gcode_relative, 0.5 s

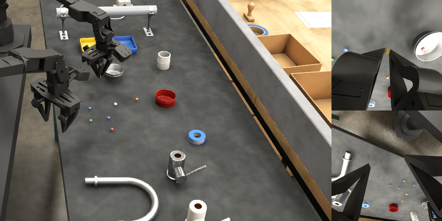R 314 -225 129, 0 0 -100, -70 71 0, 66. L 448 106 66, 0 -1 -100, 68 73 0, 10. Camera 384 -1267 977, 17 78 -61, 99 -14 9

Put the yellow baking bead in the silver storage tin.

T1 G91 G1 X0.0 Y0.0 Z0.0 A0.0 B0.0 C0.0 S65.7
T2 G91 G1 X46.8 Y83.6 Z-14.3 A0.3 B0.5 C10.1 S4.1
